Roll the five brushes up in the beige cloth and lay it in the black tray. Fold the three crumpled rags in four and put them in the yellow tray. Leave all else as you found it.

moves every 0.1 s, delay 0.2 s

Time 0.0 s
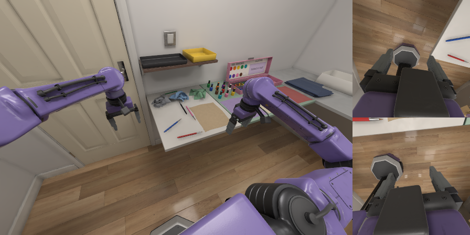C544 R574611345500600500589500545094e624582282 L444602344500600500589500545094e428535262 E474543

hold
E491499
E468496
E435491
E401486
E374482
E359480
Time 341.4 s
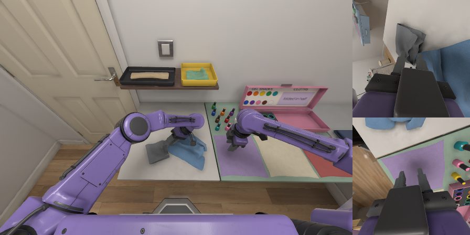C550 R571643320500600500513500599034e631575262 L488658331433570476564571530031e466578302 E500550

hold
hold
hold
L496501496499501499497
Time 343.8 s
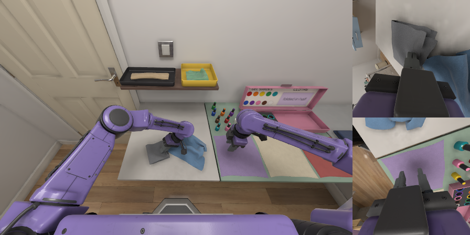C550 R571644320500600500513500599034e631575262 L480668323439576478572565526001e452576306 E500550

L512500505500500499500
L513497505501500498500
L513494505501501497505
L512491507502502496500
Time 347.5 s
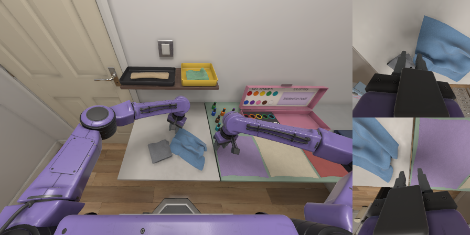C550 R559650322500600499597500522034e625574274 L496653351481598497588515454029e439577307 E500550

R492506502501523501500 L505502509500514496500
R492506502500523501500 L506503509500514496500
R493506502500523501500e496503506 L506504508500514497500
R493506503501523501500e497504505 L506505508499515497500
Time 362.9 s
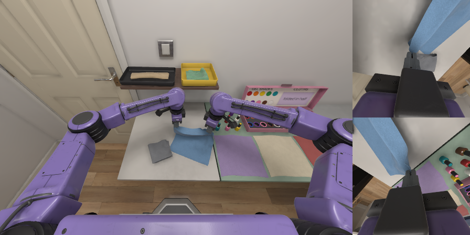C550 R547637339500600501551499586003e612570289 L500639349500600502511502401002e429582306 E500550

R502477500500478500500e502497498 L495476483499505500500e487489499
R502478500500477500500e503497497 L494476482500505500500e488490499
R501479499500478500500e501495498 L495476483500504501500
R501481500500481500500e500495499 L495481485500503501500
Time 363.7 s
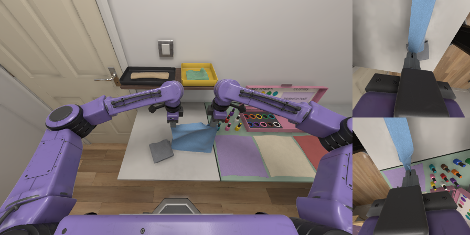C550 R547623339500600501505499600003e613567287 L497624339499600501501501400002e421574305 E500550

hold
hold
hold
hold
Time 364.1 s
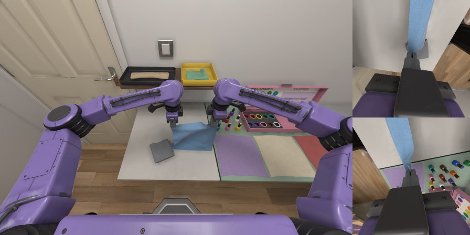C550 R547623339500600500502500600003e613567287 L497623338500600501501501400002e420573304 E500550

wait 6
R500500503501499500500 L500498505501500500500
R501500506503499500500 L500497511503500500500
R502502511505498500500 L501496519506500500500
R503504516507497500500 L501497524508500500500
R502508520508497500500 L501502527508500500500
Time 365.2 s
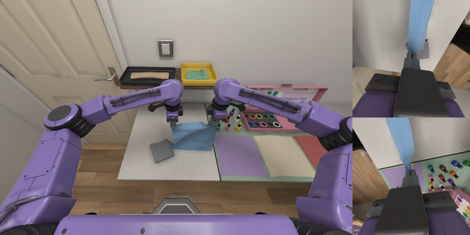C550 R547623340500600502502498600003e613567287 L497623340500600502501502400002e420573304 E500550

R502512522509498500500 L500508527508500500500e505510502
R501516522508499500500 L500515524508500500500
R501519522508500500500 L499520521508500500500
R501521520507500500500 L499523518507500500500
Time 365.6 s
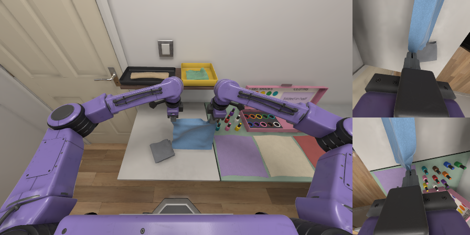C550 R548625346500600510499490600003e613569288 L497623348500599510501510401002e422573305 E500550

R501522519507500500500 L499525516507500500500
R501523517506500500500e498515503 L500525515506501500500
R500524516505499500500 L500525514505501500500
R500525515504498500500 L499525513504501501500e503516499
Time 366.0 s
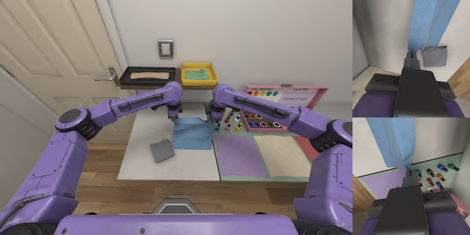C550 R548632353500598518499482598003e612572289 L497631355500598518501518402002e423578305 E500550

R501525514503498500500 L499525513503501501500e505517499
R501526513503498499500 L499526512503502501500
R500525511503499499500 L500526511503502500500
R500522509 L500522508
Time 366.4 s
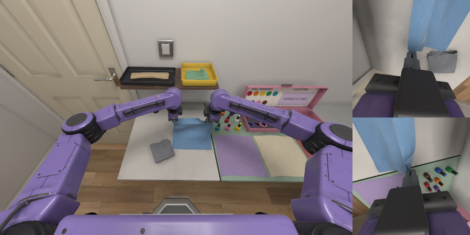C550 R548641359499597522498478597003e611577290 L497639360499597523500523403002e425584305 E500550

R500517506502499500500 L499518505502501500500
R501511503
L500505501
L500501500
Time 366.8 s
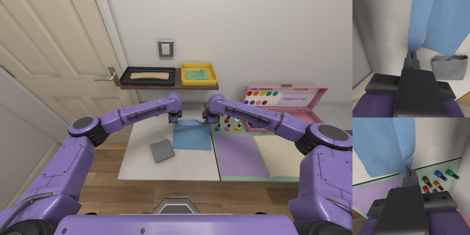C550 R549648362500597525496475597003e609580292 L497647363500597525498525403002e426588305 E500550

hold
hold
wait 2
R501500495499498499500 L501500495499502501500
R503501490498496499500e505502496 L502501490497505501500
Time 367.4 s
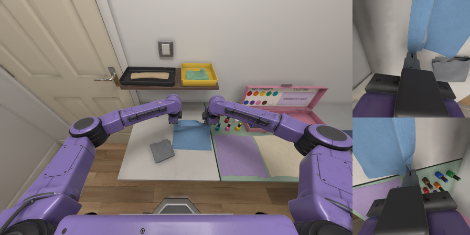C550 R549650362499597525496475597003e609581292 L497649363500597526498526404002e426588305 E500550

R504502481496493498500e508503493 L504502483495509502500
R506504475494491498500 L505504478493511503500
R505506471492489497500 L505505474492513503500e500503499
R505508471491487497500 L504508472491515503500e501507499
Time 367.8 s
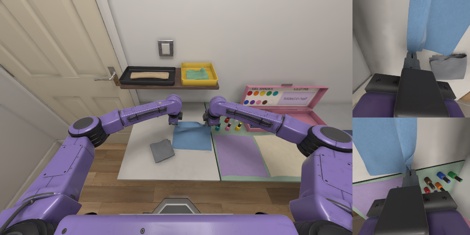C550 R550650358499597523490477597003e610580290 L498648360500597523491522403002e426588304 E500550

R502510472491485497500 L502509472491517502500
R500511473491484498500 L500511474491518502500
R499513475491483498500 L499513475492519502500
R499514476492482498500 L498516476492520502500
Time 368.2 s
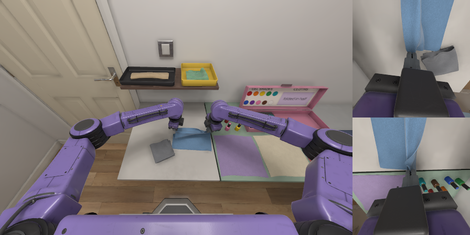C550 R551653349499599513475487596003e613581288 L499651350500599513472512405002e426590304 E500550

R499516477492481498500 L498518476492520502500e497512496
R499517477493482499500e501509497 L497519477493520501500e497514496
R499517478495481499500e503511496 L498520478495521501500e497515495
R499518480498482499500 L498519480498520501500e495513495
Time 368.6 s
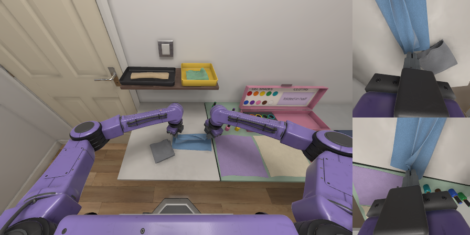C550 R550658340500600503454497589003e614582287 L499657342500600503451503413002e424593303 E500550

R500515484499484499500 L498517484499518501500e497511496
R500512488500488500500 L498514488500513501500
R501507493500493500500 L498509493500508500500
hold
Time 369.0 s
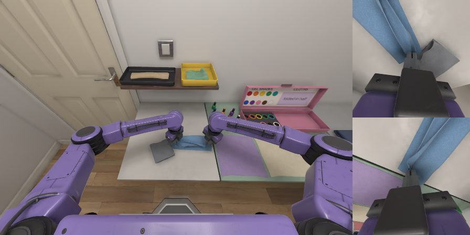C550 R550664333500600500436500577003e615586286 L499664335500600500431500428002e423598301 E500550

R501501499500499499500 L499501500
hold
hold
hold
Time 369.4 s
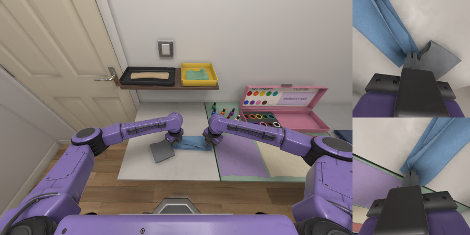C550 R550665332500600500434500575003e615587285 L499665334500600500428500430002e422599301 E500550

hold
R502495503500502500500 L499494503500497501500
R502490505500505500500 L499488506500493501500
R502482509501509499500 L499479510501488501500
R502476510500512499500 L498473512501484501500e501485505
R502472511500514499500 L498468513501482501500e501483505
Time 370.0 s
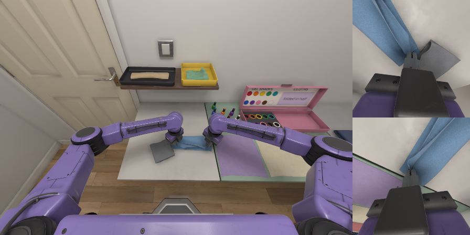C550 R550664333499600500435500576003e615586285 L499664335500600499430500428002e423598301 E500550

R502471511500515499500 L498466513500481501500
R502470511500516499500 L498465513500481501500
R502470510500516499500 L498465512500481501500
R502470510500517500500e499488502 L498465511500481500500e501478504
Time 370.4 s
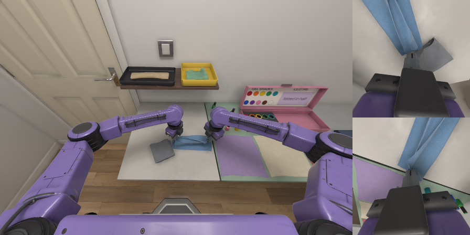C550 R550655336500600500447500585003e615582286 L498654339500600500445500416002e423592303 E500550

R501470509500517500500 L498464509501481500500e500479503
R501470508500517499500 L497464509501481500500e501478503
R501469508500516499500 L497464508500482501500e501477502
R501469507500516499500 L497464507500483501500
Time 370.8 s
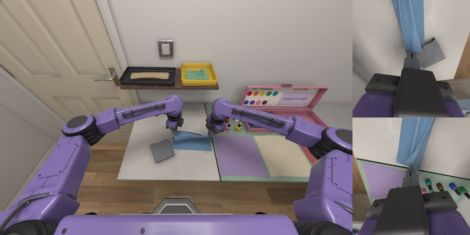C550 R550645339500600500464500593003e614577287 L498642342500600500465500406002e423584304 E500550

R502469506501515499500 L498464506500484501500
R501469505500515499500 L499463505500484501500
R501469504500514500500 L499464504500485501500
R501473503500512500500e499489500 L499469503500488500500e502481499
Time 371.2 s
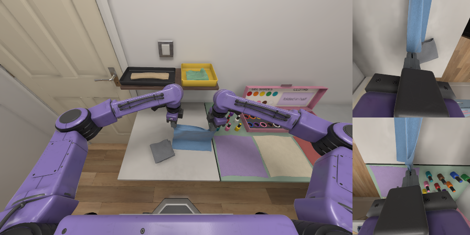C550 R550636342500600500482500598003e614572287 L498630344500600500484500401002e423577305 E500550

R501480502500509499500 L499476502500491500500e501487499
R501488501500506499500 L499485502500494500500
hold
L499497501
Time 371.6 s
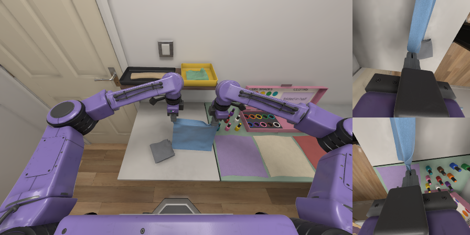C550 R550626343500600500496500600003e613568287 L497620345500600500498500400002e424569305 E500550

hold
hold
hold
R501499501
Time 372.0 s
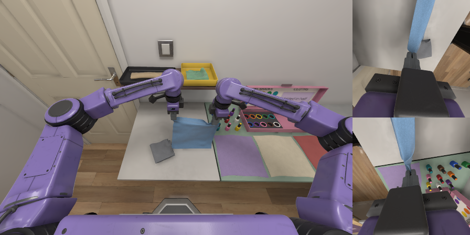C550 R550624343500600500498500600003e613567287 L498618345500600500501500400002e424568305 E500550

hold
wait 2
R501502505501501500500 L498501504502499501500
R500504511503501500500 L498503507503499501500
R499509518504501500500 L497507513504499501500
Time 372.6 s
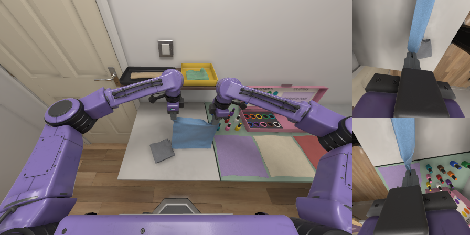C550 R550624343500600500498500600003e613567287 L497618345500600500501500400002e424568305 E500550

R499512523506501499500 L497510517505499500500
R499515526506501499500 L496514519506499500500
R499517526507501499500 L496516520507500500500
R500519525508501500500 L497518521508500501500e501516501
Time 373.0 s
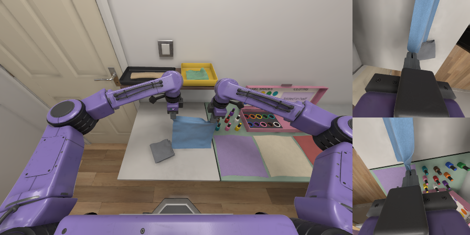C550 R550627349500600504499496600003e612568289 L497620349500600504501504400002e424569305 E500550

R501520522508501500500e497514504 L498520521508499501500e502515500
R501520520508500500500e499512502 L499522521508499501500e503516501
R501521518507500500500e498515503 L498523520508499500500
R501521515507500499500 L498525518507500500500
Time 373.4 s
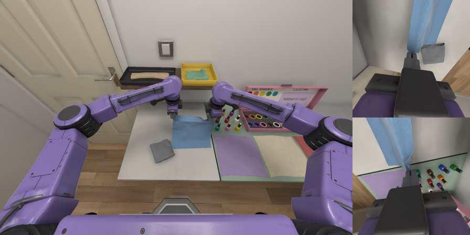C550 R549634357500599512499488599003e609571291 L496627356499599512501512401002e425574306 E500550

R501523512507501499500 L498526515507500500500
R501524509507500499500 L499527511507501501500
R502525506507498499500 L499527507507502501500
R502524503508495500500 L499526503508504501500e493514497
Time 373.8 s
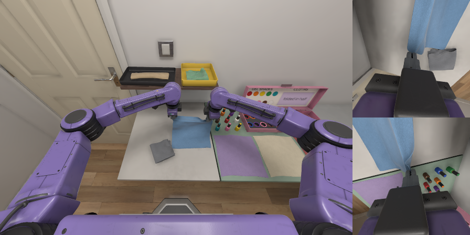C550 R549642362500598519499481598003e608576292 L496636362500598520501520402002e426579305 E500550

R501522499509493500500 L499524498509506500500e489516496
R501517492509491501500 L499518490509508499500
R501511486509491501500 L499511482509510499500
R501506480509491501500 L499506475508510499500
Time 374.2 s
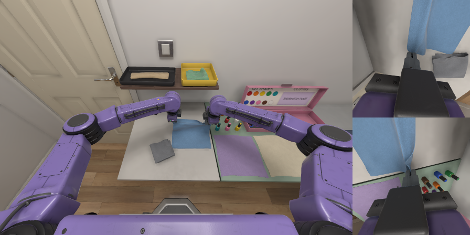C550 R549650362498596528493472596003e609580291 L496645362500596528495528404002e424584305 E500550

R501504478508491501500 L499505472508509499500e477505492
R501505478508491501500 L499505472508509499500e479505492
R501506479508491501500 L499507473508509499500e479507491
R501508481508490502500 L499509475508510498500e479508490
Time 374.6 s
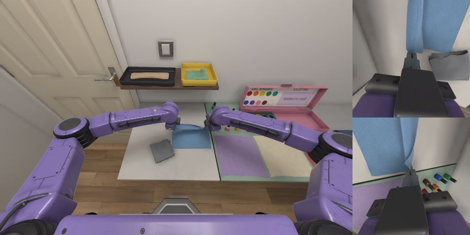C550 R549652356493593537483463591003e616581285 L496647354506593537484538409002e417586303 E500550

R501509482508488503500 L499513476508511498500e480511489
R501511483509487503500 L499516478508512497500e481513488
R501512484509487503500 L499518479509513497500e481513487
R501514485509487503500 L499519480509513497500e481514486
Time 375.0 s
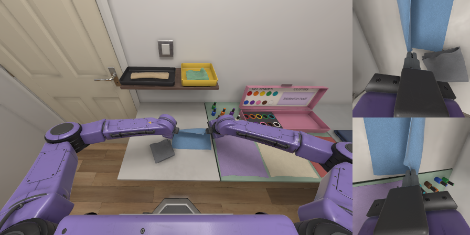C550 R549655349485589544473454584003e622583278 L496651346513589545474546415002e410589299 E500550

R501514485508487503500 L500520481508513497500
R501515486508487503500 L500522482507513497500
R501515486507487504500 L500522483507513496500
R501514488506489503500 L499520486506512497500
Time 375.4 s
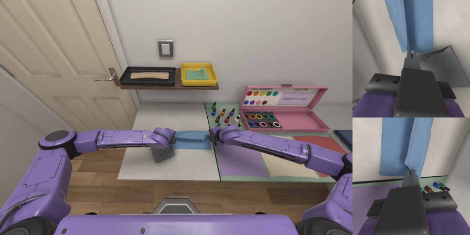C550 R550660344475583549462445574003e626585270 L496658339523583550463555425002e404594295 E500550

R501510491504491503500 L499516489504509497500
R501506495 L499509494502506498500
hold
R501501500501499500500
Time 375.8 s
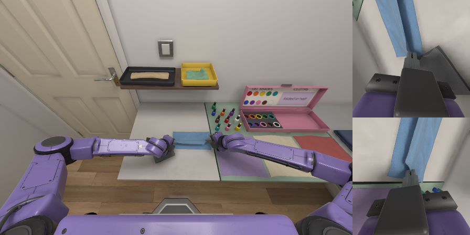C550 R550665339465579550455439565003e629586265 L496664334534579551456561435002e399597290 E500550

R501500501
hold
hold
hold
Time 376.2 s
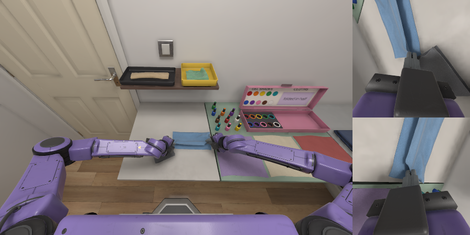C550 R550665339464579550454438564003e629586265 L496665334535579551455562435002e398597290 E500550

R501501497500500500500 L500501497500501500500
R501503493500499500500 L500503494500502500500
R501505490500498500500 L500504491500503500500
R501505490500497500500 L500504491500503500500
R501503493 L500503493500503500500
R501502496
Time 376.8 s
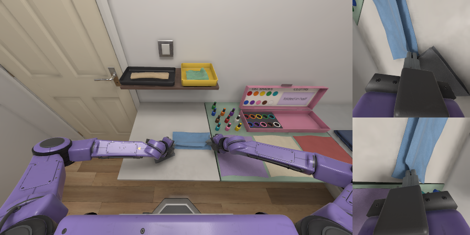C550 R550666337464579550453438563003e629586264 L496666332536579550454561436002e398598289 E500550

hold
hold
L499499501
R500499500500500500510 L499499501500499500510
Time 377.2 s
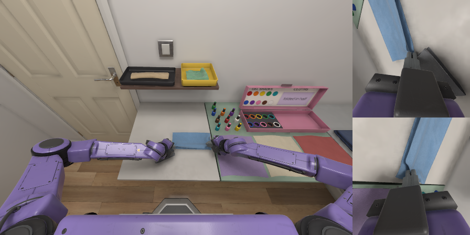C550 R550667335463579549452438562003e630586263 L496667330537579549452561437002e397598289 E500550

R500498501500500500507 L500499501500499500507e501503499
R498497502500500500507 L501498501
R497496504 L502498502500500500507
R496496505500500500510 L502497503501500500515
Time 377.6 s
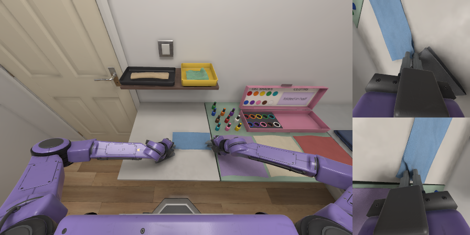C550 R550667335463579549452438563009e630586263 L496666331537579549452561437007e397598289 E500550

R497496505 L503497503
R497496504 L503496503
R498496503
L501498502
